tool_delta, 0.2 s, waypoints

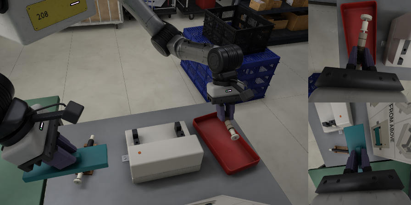R -178 357 242, 41 91 9, 21 0 -98, 13. L 213 480 470, 11 92 -37, -99 7 -12, 16. Base. Camera 583, -1 67 74, 100 1 0

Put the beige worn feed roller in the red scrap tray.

R500500500499501501487 L509502534500500500484 B500500500
